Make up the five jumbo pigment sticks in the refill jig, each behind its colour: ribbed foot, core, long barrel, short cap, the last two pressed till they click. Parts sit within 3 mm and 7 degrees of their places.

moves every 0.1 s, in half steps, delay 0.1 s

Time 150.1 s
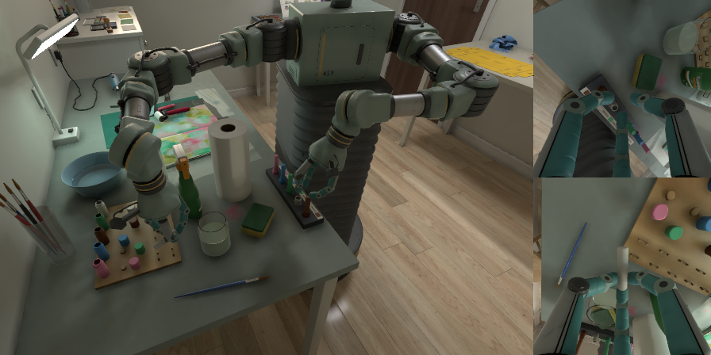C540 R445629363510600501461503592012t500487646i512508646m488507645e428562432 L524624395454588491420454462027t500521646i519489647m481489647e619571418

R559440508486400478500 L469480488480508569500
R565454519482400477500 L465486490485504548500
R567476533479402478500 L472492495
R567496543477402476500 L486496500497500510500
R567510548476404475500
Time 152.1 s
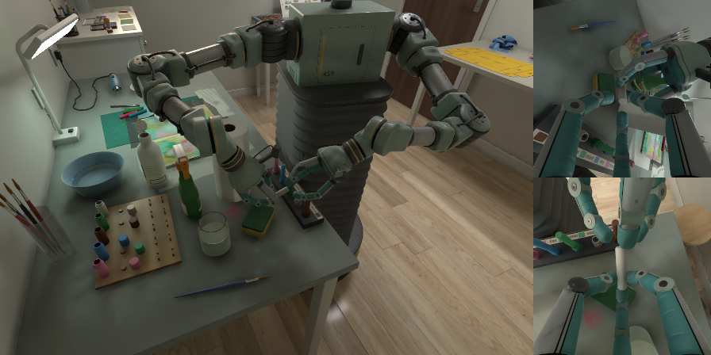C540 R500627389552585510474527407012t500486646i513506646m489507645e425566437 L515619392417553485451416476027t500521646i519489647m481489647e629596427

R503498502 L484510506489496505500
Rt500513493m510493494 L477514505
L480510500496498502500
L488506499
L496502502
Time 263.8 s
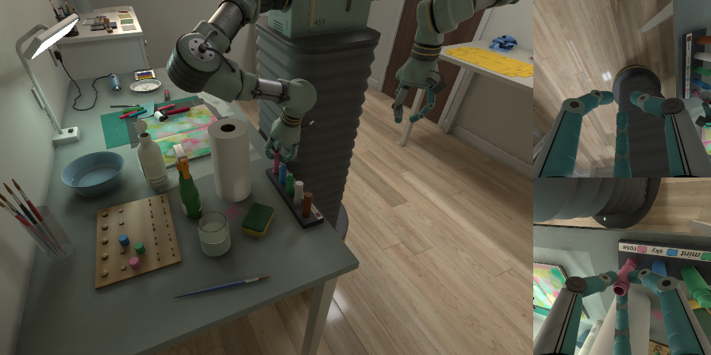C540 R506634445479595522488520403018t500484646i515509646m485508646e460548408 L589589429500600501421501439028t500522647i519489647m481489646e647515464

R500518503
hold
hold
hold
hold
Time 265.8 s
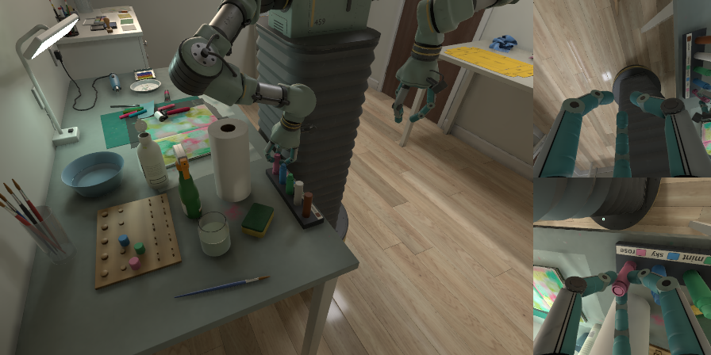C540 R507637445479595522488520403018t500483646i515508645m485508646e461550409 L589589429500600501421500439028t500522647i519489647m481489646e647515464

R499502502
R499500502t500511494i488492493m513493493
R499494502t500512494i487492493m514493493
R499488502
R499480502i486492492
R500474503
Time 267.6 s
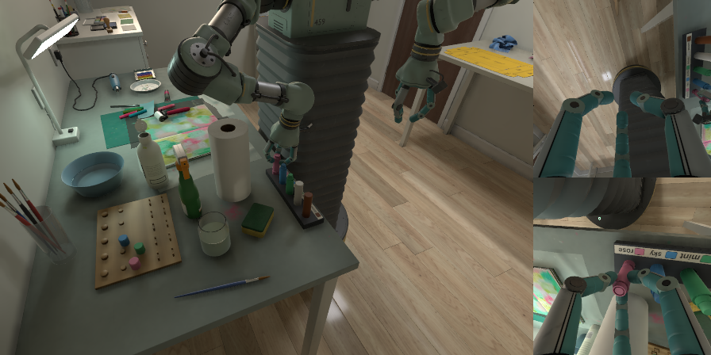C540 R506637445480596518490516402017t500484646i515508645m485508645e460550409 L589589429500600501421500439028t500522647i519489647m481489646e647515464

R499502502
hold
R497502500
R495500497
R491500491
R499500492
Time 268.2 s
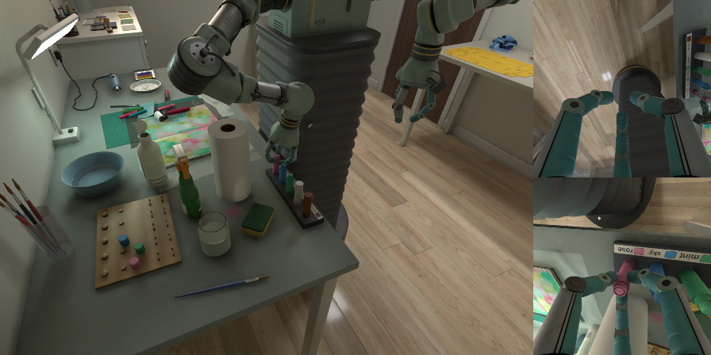C540 R506637444480596518490516402017t500484645i515508645m485508645e459550409 L589589429500600501421500439028t500522647i519489647m481489646e647515464

R510500497
R517498507i485493492m513491493
R514496515
R503496520
R493498520
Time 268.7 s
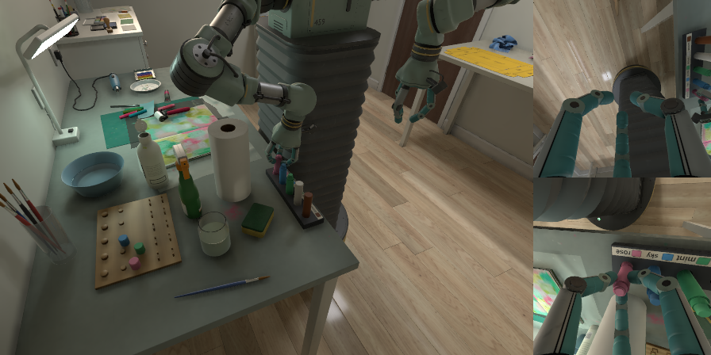C540 R508637445480596518490516402018t500484645i515509646m485508646e461551409 L589589429500600501421501439028t500522647i519489647m481489646e647515464

R485498511
R482498502
R492498494
R505500493
R510500497
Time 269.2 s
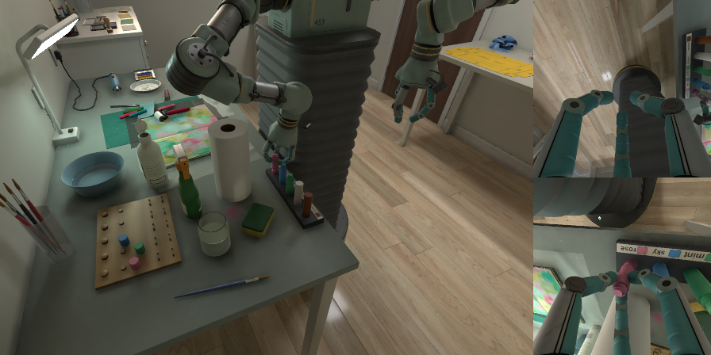C540 R505637445481596518490516402018t500484645i515509645m485508646e459550410 L589589429500600501421501439028t500522647i519489647m481489646e647515464

hold
Rt499511495i486491492m515492492
hold
hold
hold
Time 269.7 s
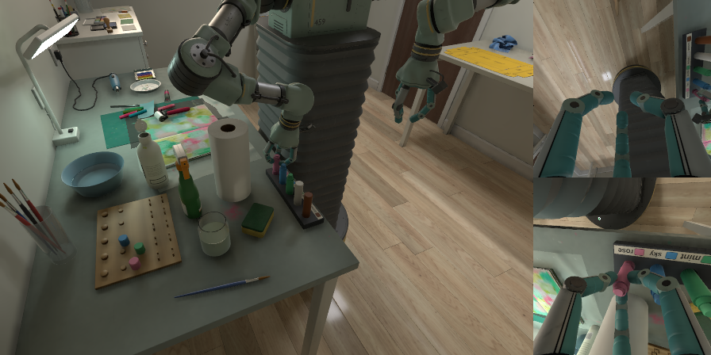C540 R506638445480596518490516402018t500484646i515508645m485508646e460551409 L589589429500600501421501439028t500522647i519489647m481489646e647515464

R502504501t499520489i476486483m525486483
R502512501t499530480i465480469m536479469
R500516503t499532478i463479465m538478465
R500516503t499531478i463479465
R500520503t499531478i464479467
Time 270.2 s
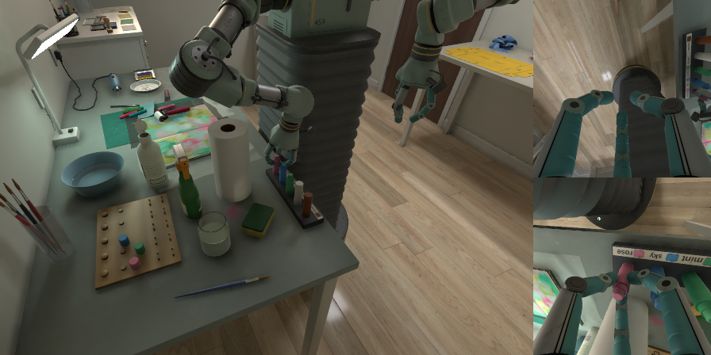C540 R506640445480596518490516402016t500485645i514508644m485507645e460552409 L589589429500600501421500439028t500522647i519489647m481489646e647515464

R499522502t499531478
R499522502i465479468m539480464
hold
hold
hold
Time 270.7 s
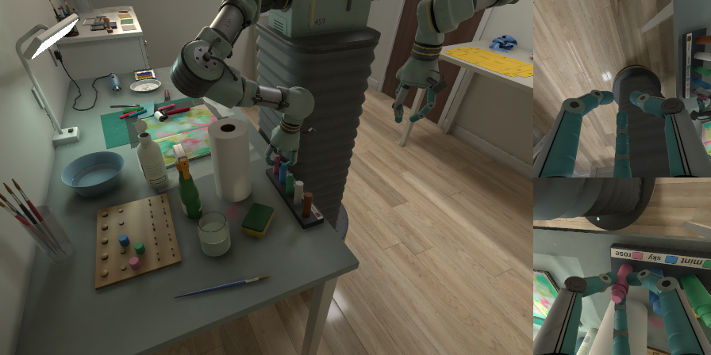C540 R507641445481597518490516402015t500485645i512508643m484506645e461552409 L589589429500600501421500439028t500522647i519489647m481489646e647515464

R495510504
R495502504
R496494502
R498488503t500525485i472483479m532484476
R499488504t500509496i489494494m512493494
Rt500499500i499500500m499499500
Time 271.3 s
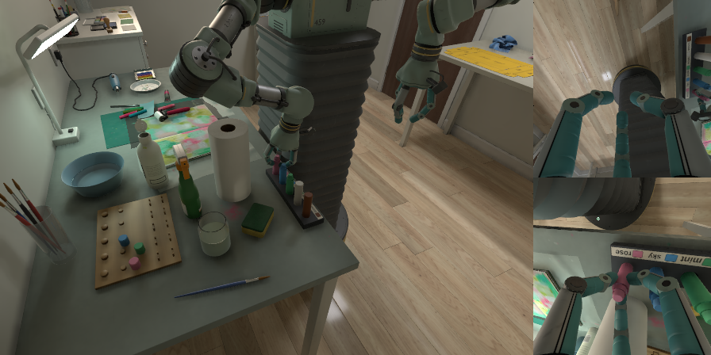C540 R506640444481597518490516402016t500485645i513508644m485507645e460552409 L589589429500600501421501439028t500522647i519489647m481489646e647515464

Rt500498500i501501500m498500500
Rt500497499i502501499m498501499
Rt500497499i503502499m498501499
Rt500493500i508504501m495505500
Rt500493501i508504502
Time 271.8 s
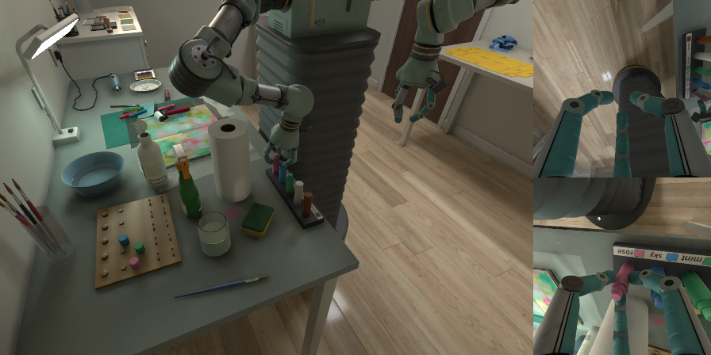C540 R506639445480596518490516402024t500480645i516510643m481508645e460551409 L589589429500600501421500439028t500522647i519489647m481489646e647515464

Ri506502502m497505501
Ri503501502
hold
hold
R500470503
R500442500
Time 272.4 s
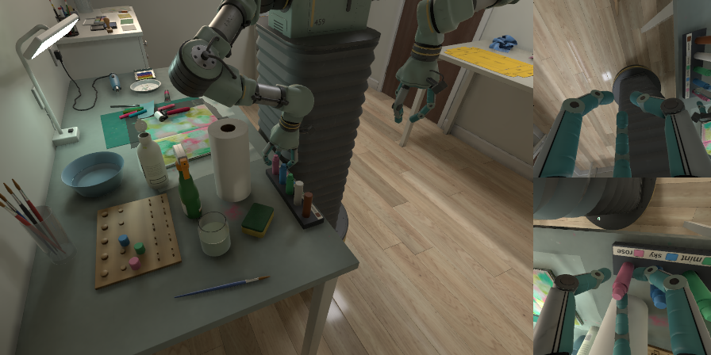C540 R506639445480596518490516402037t500474646i523513646m477513646e460551409 L589589429500600501421501439028t500522647i519489647m481489646e647515464

R502426484500504500500
R501430464497508500500t500502500i498499500m502499500
R498432427493518503500t500506498i491495497m508496497
R491434395490528503500t500502500i498499500m502499500
R479440374488536503500t500507498i491495496m509495497
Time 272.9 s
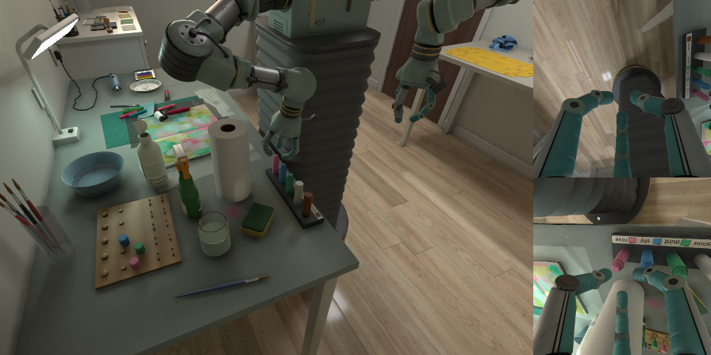C540 R506625438481597517485514402032t500476646i521512646m479512646e456541408 L589589429500600501421500439028t500522647i519489647m481489646e647515464

R466450370485540504500t500515494i482490490m518490491
R450462371483544503500t500501500i498499500m502499500
R439470373482548502500t500493503i508505504m492505504
R427480379482550502500
R416488383482550502500
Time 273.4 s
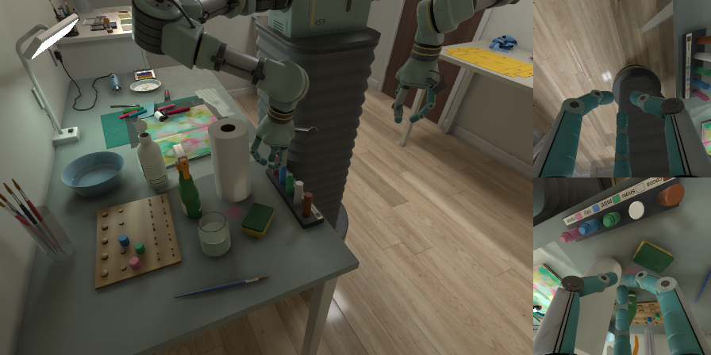C540 R498614407484598512453503412017t500481644i513508643m487508644e443530414 L589589429500600501421501439028t500522647i519489647m481489646e647515464

R405498392482552502500
R396504401481554499500
R385514413481554499500
R379520421482552497500
R376528433482552497500
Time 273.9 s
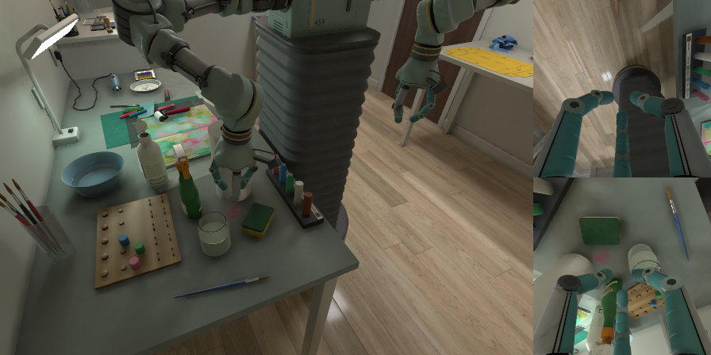C540 R473615379489599503418493443031t500476646i520512646m480512646e430530423 L589589429500600501421501439028t500522647i519489647m481489646e647515464

R372534445483552496500
R370542458485550497500
R368548467486546495500
R369556480486544495500
R374560491489540495500
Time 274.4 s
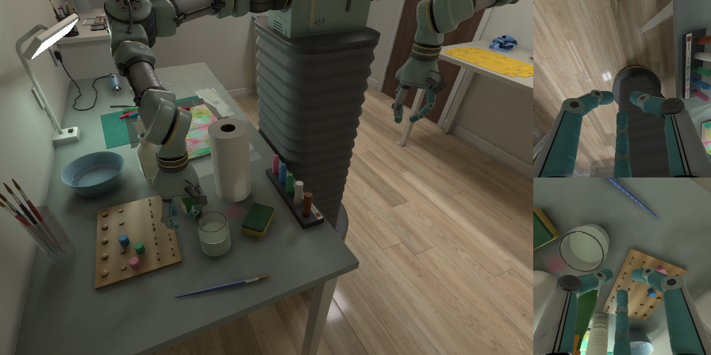C540 R445624368492600497403492478031t500476646i520512646m480512647e425534429 L589589429500600501421501439028t500522647i519489647m481489646e647515464

R387560503491534496500
R405558508492526497500
R432554513494518498500
R456548513
R479530509
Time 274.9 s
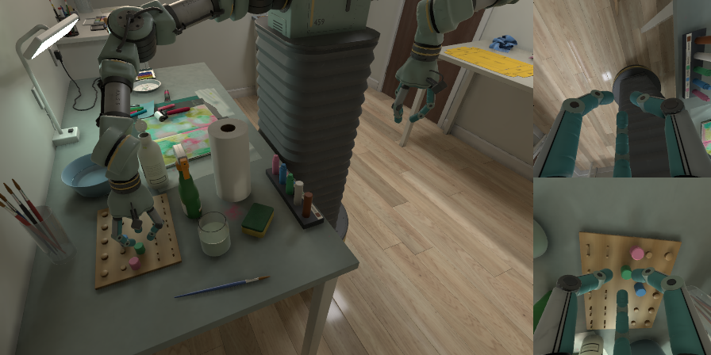C540 R420638367494600492400495504031t500476646i520512646m480512647e423541431 L589589429500600501421501439028t500522647i519489647m481489646e647515464

hold
hold
hold
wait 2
R502494504
R504494505
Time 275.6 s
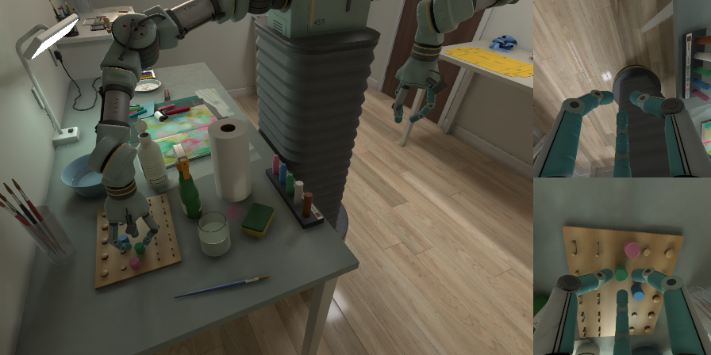C540 R417643368494599492400495505031t500476646i520512646m480512647e424544431 L589589429500600501421501439028t500522647i519489647m481489646e647515464

hold
hold
hold
R500512500498502499500
R500526500
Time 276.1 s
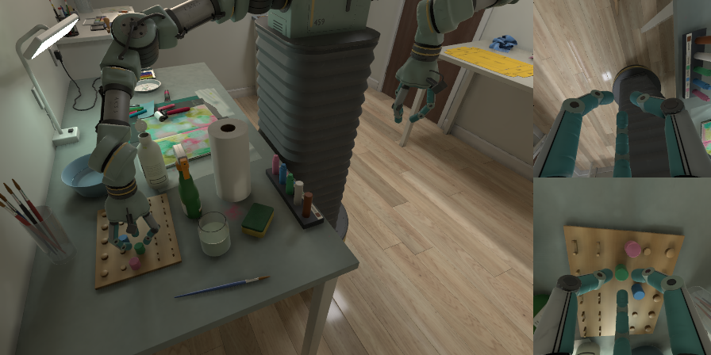C540 R417643368494599492400495505031t500476646i520512646m480512647e424543431 L589589429500600501421501439028t500522647i519489647m481489646e647515464

R500534500
R502528501
R500516503
hold
hold
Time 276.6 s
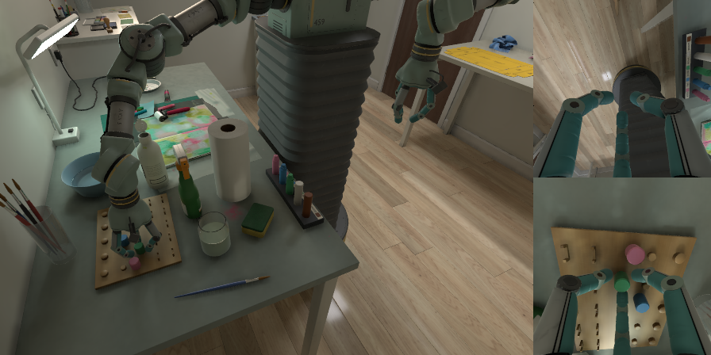C540 R417650367495599491400495506031t500476646i520512646m480512647e427548430 L589589429500600501421501439028t500522647i519489647m481489646e647515464

Rt500504500i497498500m503498500
Rt500505500m504497500
Ri497498500m504497500
Rt500505500i497498500m504497500
Rt500505500i497498500m504498500
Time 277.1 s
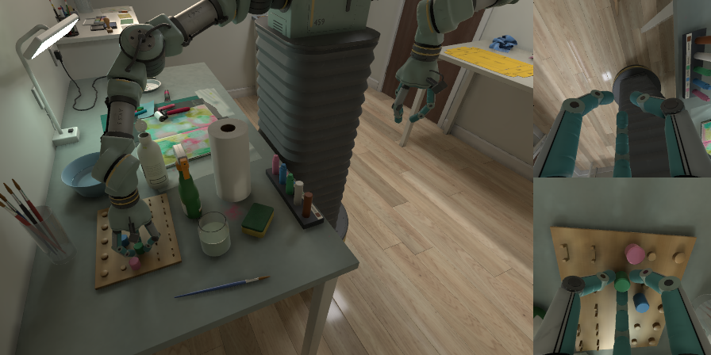C540 R417649367495599491400495506023t500481646i517510646m483510647e427549430 L589589429500600501421501439028t500522647i519489647m481489646e647515464

Rt500501500i497498500m502499500
Rt500502499i498499499m503498498
Rt500506497i493496496m508495495
Rt500510495i489493494m513492493
Rm512493494
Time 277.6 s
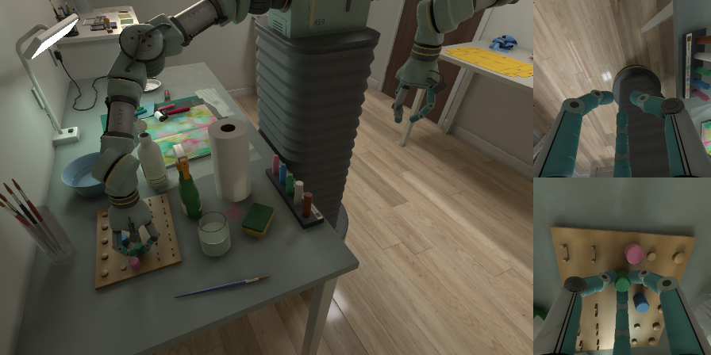C540 R417649367495599491400495506019t500483646i516509646m485509646e427549430 L589589429500600501421501439028t500522647i519489647m481489646e647515464

Ri490494495
Rt500507497i491496496m508494496
hold
hold
R507472500500502500500
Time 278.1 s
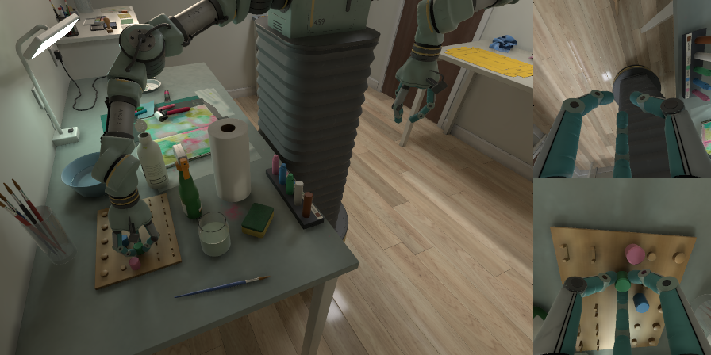C540 R417649367495599491400495506018t500483646i516509646m486509646e427549430 L589589429500600501421501439028t500522647i519489647m481489646e647515464

R516448499500506500500
R538424495498518499500
R565412492500530497500e488446499
R593408490501542496500
R613410493502550497500
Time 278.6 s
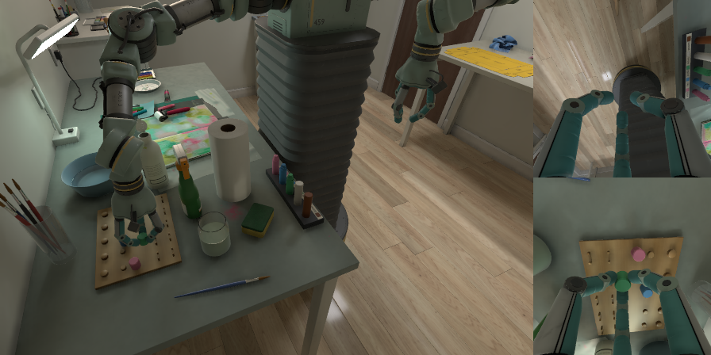C540 R427634365495600492403497523018t500483646i516509646m486509646e423538431 L589589429500600501421501439028t500522647i519489647m481489646e647515464

R628420503502558497500i491496496m508493496
R633430517502564497500
R634446537501568496500t500508497i489495495m509492495
R634462557501570496500t500509496i488494494m511492494
R627478576502572497500t500510496i487494494m513491493
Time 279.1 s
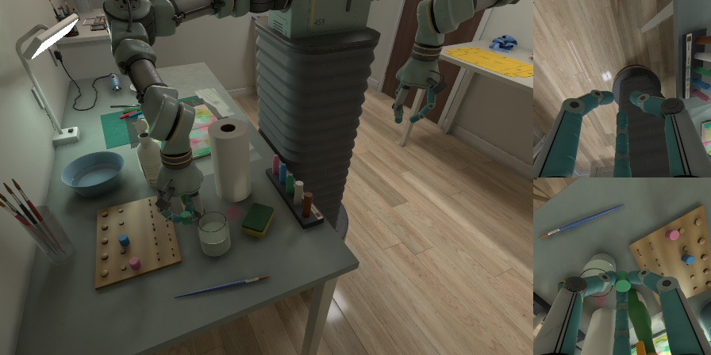C540 R455620369495600495422499563018t500483646i515509646m485508646e425533429 L589589429500600501421501439028t500522647i519489647m481489646e647515464

R622490590502574497500t500511495i488494494m513492493
R617498598502574497500
R613504603502572497500
R610508604503570500500e538520468
R609510605503568500500
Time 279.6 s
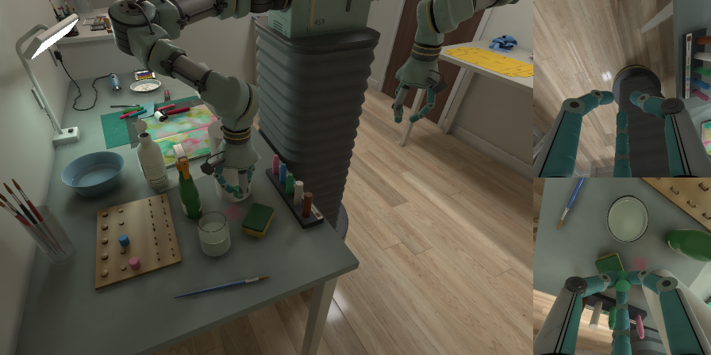C540 R485620393495600500475499597018t500484646i515509646m485508646e430536424 L589589429500600501421501439028t500522647i519489647m481489646e647515464

R610512604503562500500
R607512601503558500500
R600512591502548501500
R588512580502538501500
R572514561500526500500
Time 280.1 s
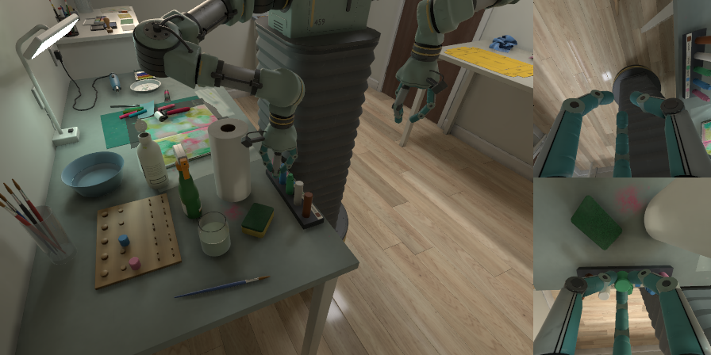C540 R507623413495600503514498599018t500484646i515509646m485508646e441543417 L589589429500600501421501439028t500522647i519489647m481489646e647515464

R555514547t500509496i491494495m511493494
R532510528501506498500t500507497i493495497m509494496
hold
Ri492496496
Rm509494495
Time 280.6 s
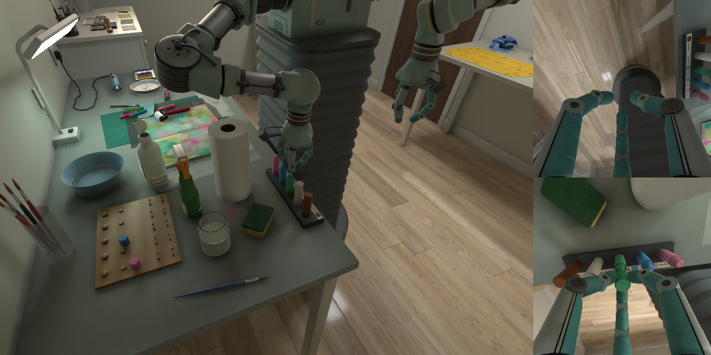C540 R516625421496600504523497597018t500483646i516509646m485508647e451550413 L589589429500600501421501439028t500522647i519489647m481489646e647515464

hold
hold
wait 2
R500498500
hold
hold
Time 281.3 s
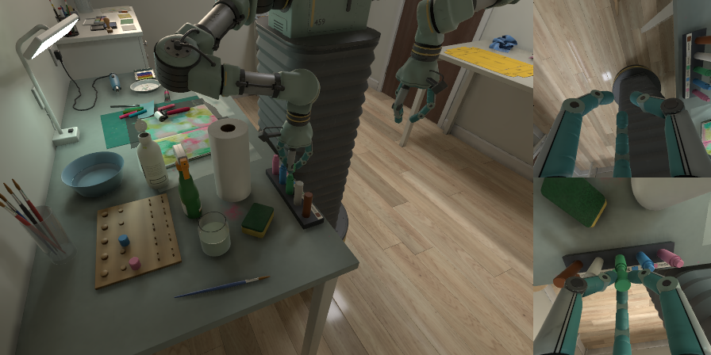C540 R516625421496600504523497597018t500483646i515509646m486508647e451550413 L589589429500600501421501439028t500522647i519489647m481489646e647515464

hold
R502508504497500508500
R504520505496500517500
R507524507493498524500
R510520507489498529500e581506469
R511512508488500531500e591500469
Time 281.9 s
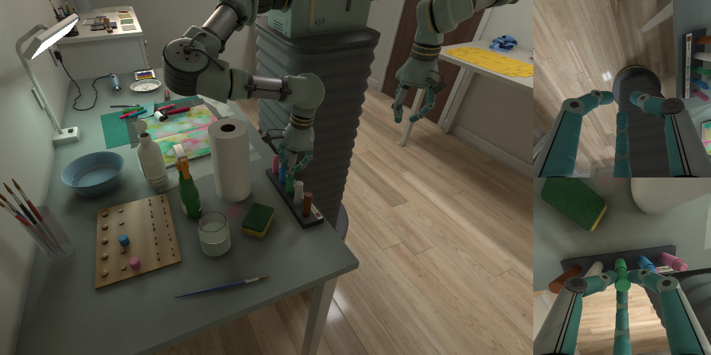C540 R516629421487599502523501597018t500483646i515509646m486508647e457552411 L589589429500600501421501439028t500522647i519489647m481489646e647515464

R511508508486500530500
R510506507489500526500
R508506506490500520500
R499502502493500513500
R491500499498500503500
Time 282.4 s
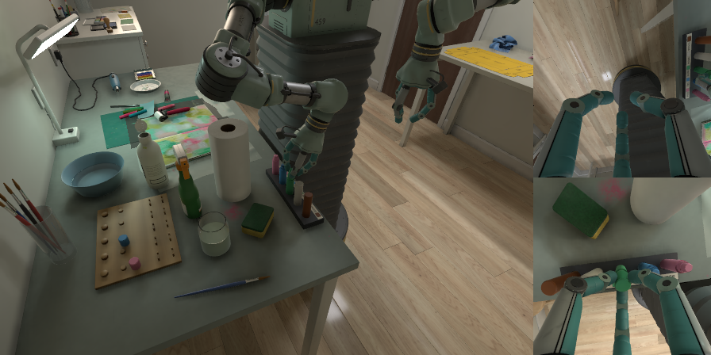C540 R518631422466594493521515597018t500483646i515509646m486508646e475552406 L589589429500600501421500439028t500522647i519489647m481489646e647515464

R487498498507500487500
R488498499511500474500
R488496499516500464500
R491496499514500463500
R494498501511500471500
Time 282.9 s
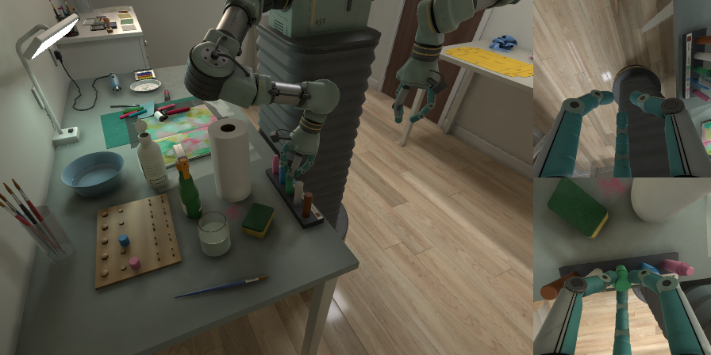C540 R516632421477597498522508597018t500483646i515509646m486508646e465552408 L589589429500600501421500439028t500522647i519489647m481489646e647515464

R499502502508500479500
hold
hold
hold
hold
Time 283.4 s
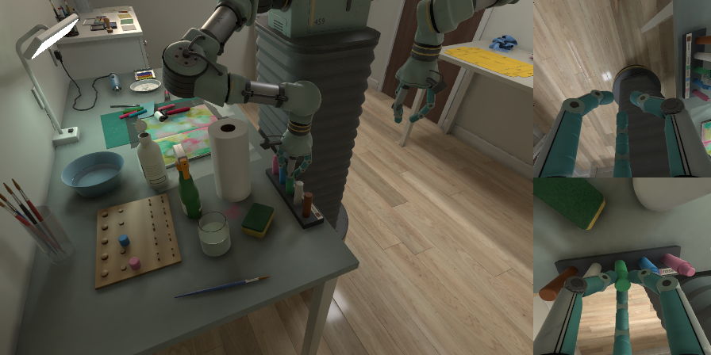C540 R516632421492600504523498597018t500483646i515509646m486508646e454553413 L589589429500600501421501439028t500522647i519489647m481489646e647515464

hold
hold
hold
hold
hold
R500502503t500514493i484491491m516489490
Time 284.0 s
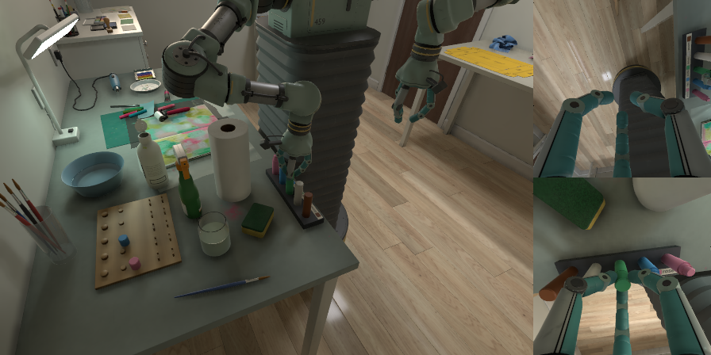C540 R516632421492600504523498597018t500483646i515509646m486508646e454553413 L589589429500600501421501439028t500522647i519489647m481489646e647515464

R500510503t500522488i474486483m525483482
R500514503t500525485i471484479m529482477
R499518504t500527483i468482475m532480474
R499522504t500530480i465480471m535478469
R498526503t500532477i463479466m537477465
